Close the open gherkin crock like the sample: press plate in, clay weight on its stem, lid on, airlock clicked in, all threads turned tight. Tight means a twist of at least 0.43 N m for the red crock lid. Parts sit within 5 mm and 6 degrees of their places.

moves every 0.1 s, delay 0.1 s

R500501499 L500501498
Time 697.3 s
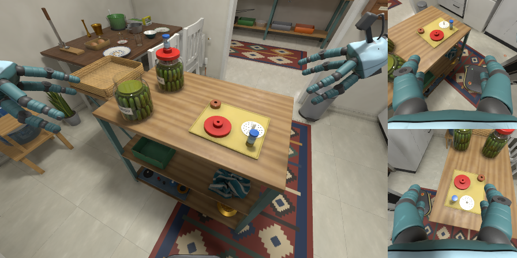C548 R573554345427565521525496597112t519434631i519566631m481566631r481434631e618556267 L428553321577560519525498403112t519566631i519434631m481434631r481566631e375571254 E501548

R500498499 L500498498
R500492499e499490502 L500492498e500489501
R500483498e499481501 L500483499e500480501
R500474498e499473502 L500474498e500471501
R500468498e498470503 L500469498e499467502
R500468498e498471504 L500469498e499467502
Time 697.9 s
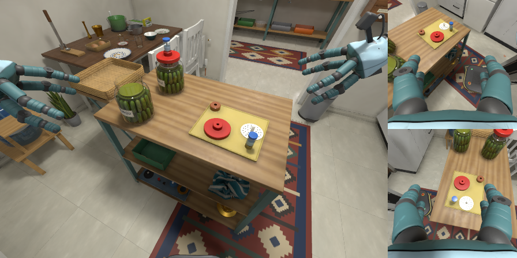C548 R573554345427565521525496597112t519434631i519566631m481566631r481434631e618556266 L428552320577560519525497403112t519566631i519434631m481434631r481566631e375571254 E501548

R500470499e498471504 L500471499e499468502
R500473499e499473503 L500474499e500471501
R500478499e500473500 L500478498e500475500
R500487498e501480499 L500487498e501483499
R500495498
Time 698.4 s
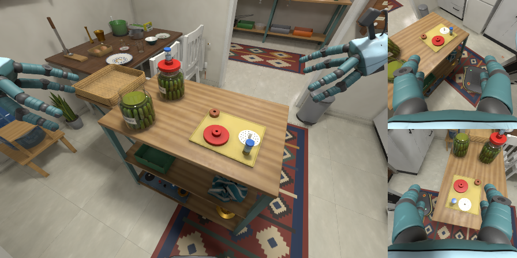C548 R573553345427565521525496597112t519434631i519566631m481566631r481434631e618555267 L428551320577561519525497403112t519566631i519434631m481434631r481566631e375570254 E501548

hold
hold
hold
hold
hold
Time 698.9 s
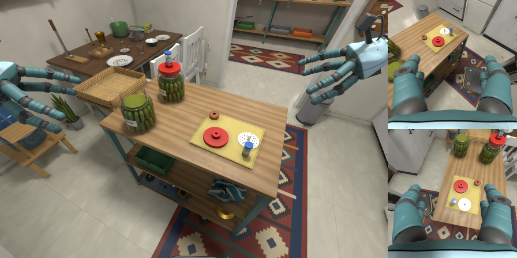C548 R573555345427565521525496597112t519434631i519566631m481566631r481434631e618556266 L428553321577560519525497403112t519566631i519434631m481434631r481566631e375571254 E501548

B502503501
B508509502
B515517504
B522525506
B528533507
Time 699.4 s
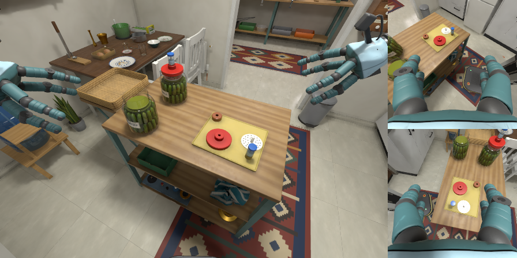C547 R573555346427565521525496597112t519434631i519566631m481566631r481434631e616557268 L428553321577561519525498403112t519566631i519434631m481434631r481566631e374571255 E501548

B533539508
B537544510
B540548511
B543550512
B544551512
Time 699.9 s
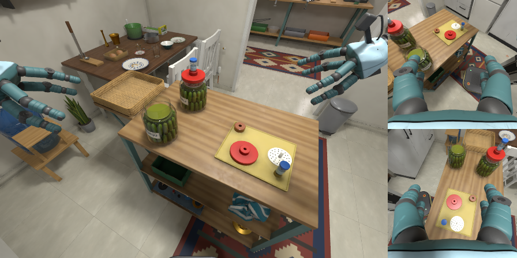C548 R573555345427565521525496597112t519434631i519566631m481566631r481434631e618556267 L428553321577561519525497403112t519566631i519434631m481434631r481566631e375571254 E501548

B544552512
B542550511
B540547511
B537543510
B532538508
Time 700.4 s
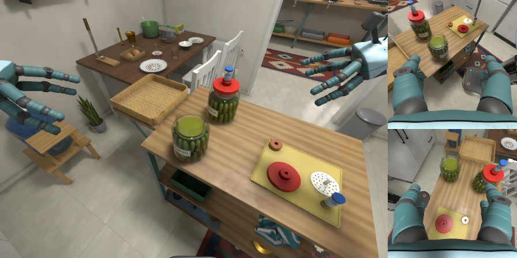C548 R576554342428566521525497597112t519434631i519566631m481566631r481434631e626556257 L431553318578560518525497403112t519566631i519434631m481434631r481566631e382570247 E501548

B526531506
B520524505
B514516504
B507507503
hold
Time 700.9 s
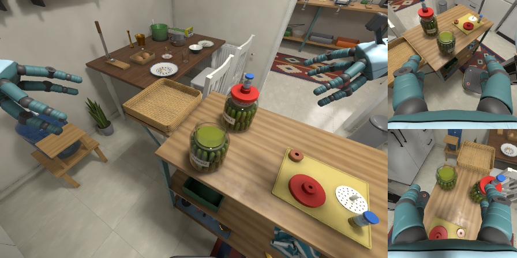C548 R578553343428566521525496597112t519434631i519566631m481566631r481434631e627556263 L433553319578560519525497403112t519566631i519434631m481434631r481566631e383570253 E501548

hold
hold
L500500502
hold
hold
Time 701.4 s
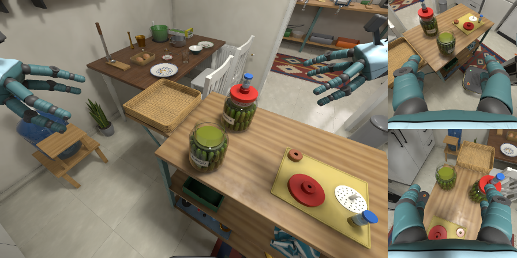C548 R578554345427565521525496597112t519434631i519566631m481566631r481434631e623556265 L432552320577561519525497403112t519566631i519434631m481434631r481566631e379569254 E501548

hold
hold
hold
hold
hold
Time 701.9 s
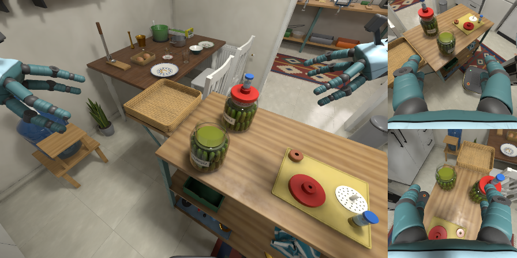C548 R578554345427565521525496597112t519434631i519566631m481566631r481434631e623556265 L433552320577560519525497403112t519566631i519434631m481434631r481566631e380569254 E501548

hold
L502500499 E496499
R502501498 E476495
E445489
E415483
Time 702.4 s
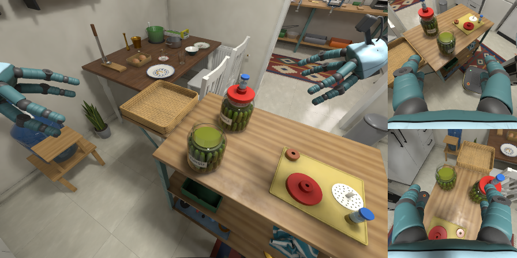C547 R568554351426565515517496599112t519434631i519566631m481566631r481434631e620556275 L425553313576560525533497406112t519566631i519434631m481434631r481566631e379570244 E496547

E398480
E402481
E426486
hold
hold
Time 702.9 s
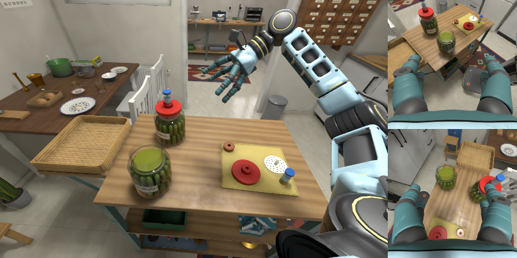C541 R512556368426565483474496597112t519434631i519566631m481566631r481434631e591558321 L398555275558560554570497428112t519566631i519434631m481434631r481566631e384572192 E471542

hold
R502501500
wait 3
R503502501500501499500
R508507505500505496500
R518515511500513490500e505492498
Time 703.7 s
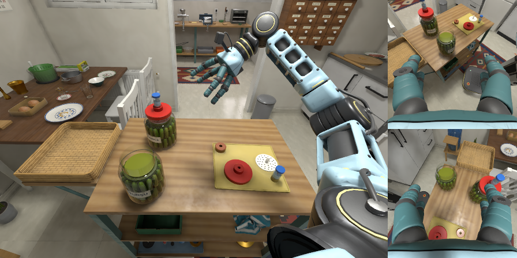C541 R507556368427565480471496596112t519434631i519566631m481566631r481434631e587558324 L396555271556560557572497431112t519566631i519434631m481434631r481566631e386572187 E469541

R532525520499524484500e514488492
R551534527499535478500e522486485
R572543533499545475500e529486476 Le501502499
R593551533499554474500e533489468
R611558527499560476500
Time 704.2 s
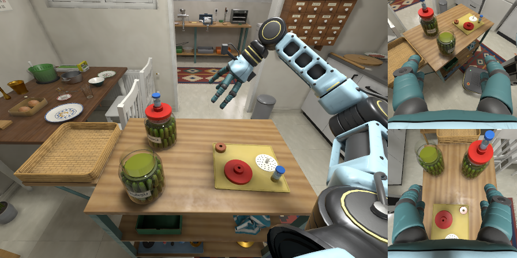C541 R522567378442582504508500600112t519434631i519566631m481566631r481434631e597554318 L396555271556560557572497431112t519566631i519434631m481434631r481566631e386572187 E469541

R621564515500563480500e538501452 Le502503499
R622570500501562485500e536510446
R610575484501559492500e531522443 Le501504500
R591579471501553498500e523530444
R565578463501545503500e516534446
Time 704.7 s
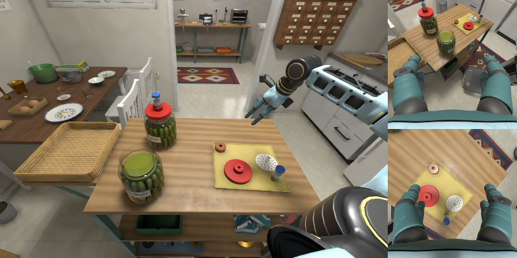C541 R576598383491592538587489548112t519434631i519566631m481566631r481434631e615558291 L396554271556560556572497431112t519566631i519434631m481434631r481566631e385571187 E469541

R539575461501537507500e509536451
R518564464501529508500e503534460
R505550471501521508500e499528470
R499533481500513506500e498520481
R499518490500507504500e499510489
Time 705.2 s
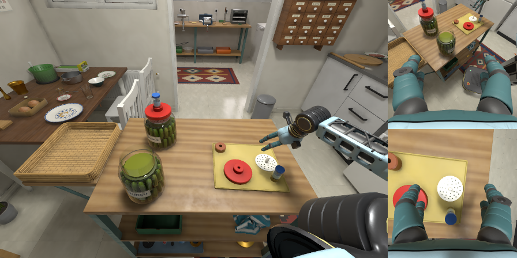C541 R590624369502591541600496503112t519434631i519566631m481566631r481434631e617570276 L396555271556560556572497431112t519566631i519434631m481434631r481566631e385572187 E469541

R500508496
hold
hold
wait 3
R503503501
hold
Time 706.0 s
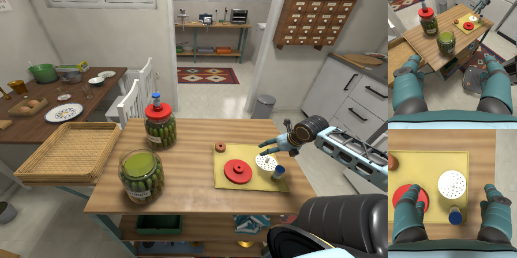C541 R589628366502591541600500497112t519434631i519566631m481566631r481434631e617572273 L396555271556560557572497431112t519566631i519434631m481434631r481566631e386572187 E469541

R503503501
hold
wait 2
R502502501t500512500i500488500m500488500r500512500
R502504503
Rt500511500i500489500m500489500r500511500
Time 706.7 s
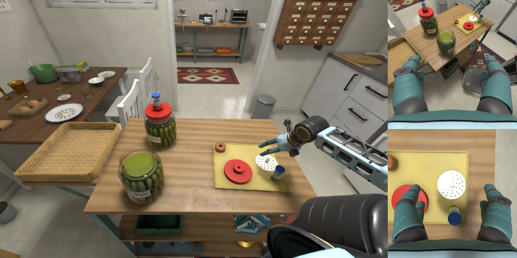C541 R589629366502591541600500497111t519437632i519564631m481564632r481436632e617572273 L396555271556560557572497431112t519566631i519434631m481434631r481566631e386572187 E469541

R501505504t500510499i500490499m500490499r500510499
R501505505t500511500i500489500m500489500r500511500
R501507507t500511500i500489500m500489500r500511500
R501509509t500512500i500489500m500489500r500511500
R501513512500499501500t500512500i500489500m500489500r500511500
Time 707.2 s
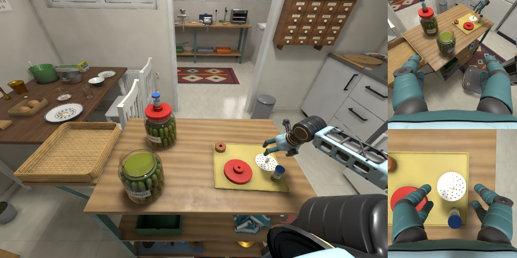C541 R589630368502591541600500497074t519456631i519546631m481546631r481454631e616572275 L396555271556560557572497431112t519566631i519434631m481434631r481566631e386572187 E469541

R502522519t500512500i500489500m500489500r500511500
R501530524t500512500i500489500m500489500r500511500e497485529
R502535521t500507500i500488500m500488500r500512500e496480532
R501535514t500505500i500489500m500490500r500510500e496479527
R501531506t500504500i500494500m500494500r500506500e496484520
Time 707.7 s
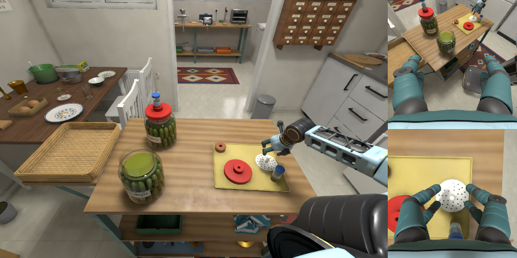C541 R589639376501591541600500497041t519473631i519530632m481530632r481470632e615568286 L396555271556560557572497431112t519566631i519434631m481434631r481566631e386572187 E469541

R501525502t500505499i500494499m500494499r500506499e497488513
R501516500t500513496i500483494m500483494r500517494e498493508
R502509500t500501500i500499500m500499500r500501500
Rt500497501
Rm500507502r500493502
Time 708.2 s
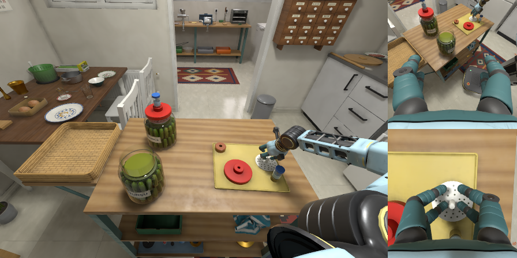C541 R589648377501591541600500497016t519483629i519516629m481516629r481484629e613563293 L396555271556560557572497431112t519566631i519434631m481434631r481566631e386572187 E469541

hold
Rt500505500i500495500m500495500r500505500
R501502501t500505500m500495500r500505500
Rt500505500
Rt500505500i500495500m500495500r500505500
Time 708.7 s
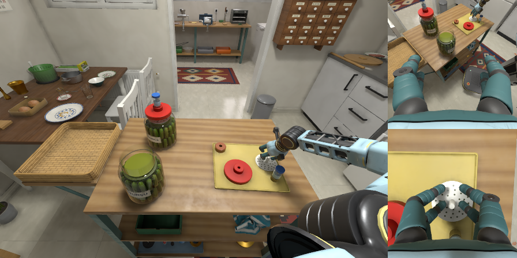C541 R589648377501591541600500497022t519481631i519519631m481519631r481481631e613562293 L396555271556560557572497431112t519566631i519434631m481434631r481566631e386572187 E469541

Rt500505500i500495500m500495500r500505500
Rt500505500i500495500r500505500
Rt500505500i500495500m500495500r500505500
Rt500505500i500495500m500498500r500501500
Rt500505500i500495500m500501500r500499500
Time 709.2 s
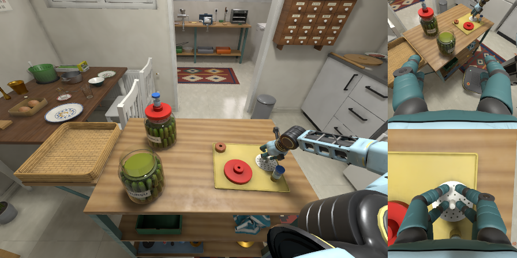C541 R589648377501591541600500497006t519489631i519511631m481514631r481486631e613562293 L396555271556560557572497431112t519566631i519434631m481434631r481566631e386572187 E469541

Rt500505500i500495500m500501500
Rt500505500i500495500
Rt500502499i500497498m500494498r500506498
Rt500507496i500488494m500485495r500515495
Rt500503498i500494497m500492498r500508498
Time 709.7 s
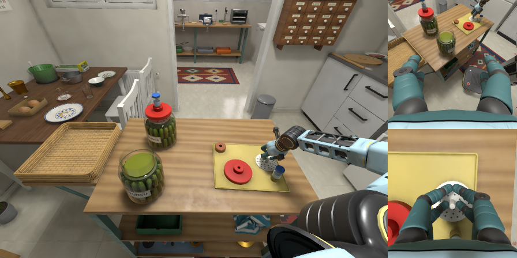C541 R589648377501591541600500497000t519494631i519507632m481514631r481486631e613562293 L396555271556560557572497431112t519566631i519434631m481434631r481566631e386572187 E469541

Ri500495498
hold
Rt500502499i500496498
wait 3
R501503500
hold
hold
Rt500502499
hold
hold
R502499501i500497499e501497499
R501493501e502495497
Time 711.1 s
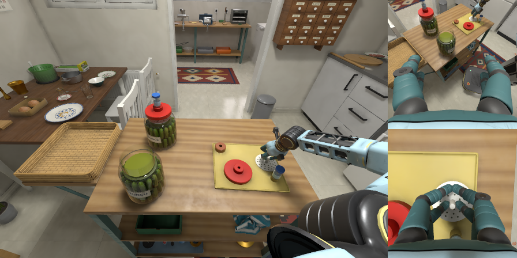C541 R589648377501591541600500497000t519494631i519506630m481513632r481487631e614562293 L396555271556560557572497431112t519566631i519434631m481434631r481566631e386572187 E469541

R498483500e504495492
R493475498
R483470496499498500500
R473470493499495500500
R467474493500489500500
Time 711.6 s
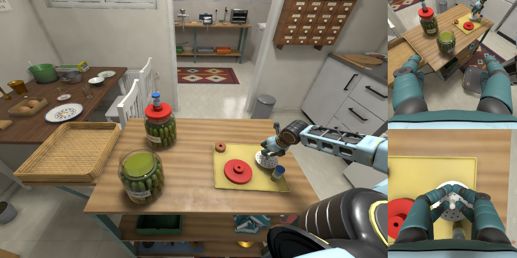C541 R586640376501591541600500498000t519494630i519507631m481513632r481487631e615561290 L396555271556560556572497431112t519566631i519434631m481434631r481566631e385572187 E469541

R464478492500483501500
R457479490500480501500
R450477488500480501500
R445475487500480501500
R443475487499480500500e494499516
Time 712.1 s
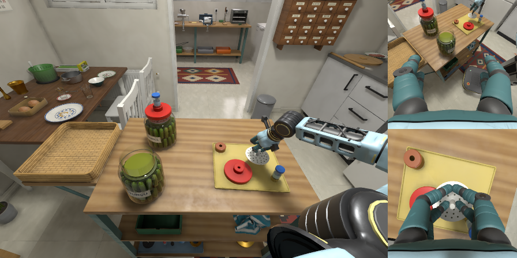C541 R568628372492591540598500520000t519494630i519507631m481513632r481487631e615560289 L396555271556560556572497431112t519566631i519434631m481434631r481566631e385572187 E469541

R443475487499480500500
R443474487500480501500
R444474486500481501500
R443474486500481501500
R443474486499481501500
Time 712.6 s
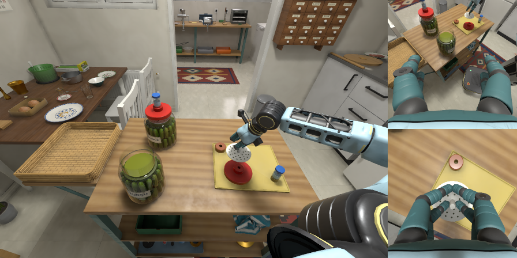C541 R543617366480591536588500548000t519494630i519507631m481513632r481487631e613559296 L396555271556560557572497431112t519566631i519434631m481434631r481566631e386572187 E469541

R443474487499480501500
R443474487499480501500
R443474487500480501500
R443473486500481501500
R443473486500481501500e457476540
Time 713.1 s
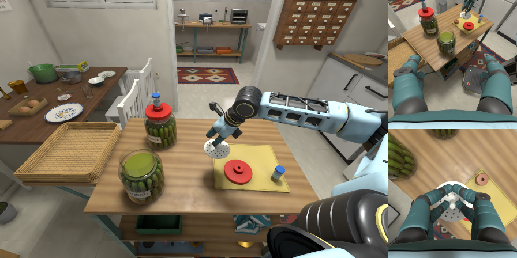C541 R517605360471591528570500571000t519494630i519507631m481513632r481487631e604554310 L396555271556560557572497431112t519566631i519434631m481434631r481566631e386572187 E469541

R443474486500481501500
R444474487500480501500
R446475487500481501500
R450476488500483501500
R457480490500485501500
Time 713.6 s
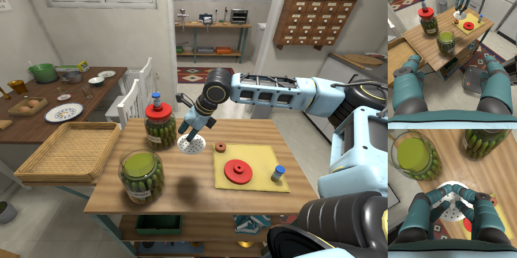C541 R491593354464591519547500589000t519494630i519507631m481513632r481487631e589545323 L396555271556560556572497431112t519566631i519434631m481434631r481566631e386572187 E469541

R466484492500488501500e456483517
R480491495e468486511
hold
R500499499500499501500
hold
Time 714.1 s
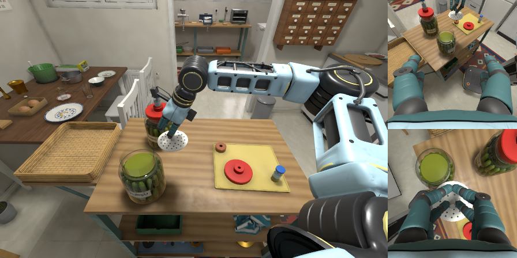C541 R477587351461591513532501595000t519494630i519507631m481513632r481487631e578541328 L396555271556560557572497431112t519566631i519434631m481434631r481566631e386572187 E469541

hold
hold
R491502498
R479503495
R465505491
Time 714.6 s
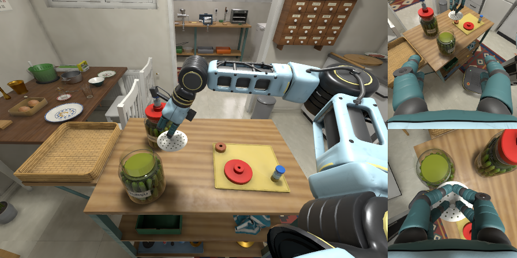C541 R476587351461591512532501595000t519494630i519507631m481513632r481487631e577541328 L396555271556560556572497431112t519566631i519434631m481434631r481566631e386572187 E469541

R456506489
R451507487
R450508487e435490506
R455510488501500501500
R463513489
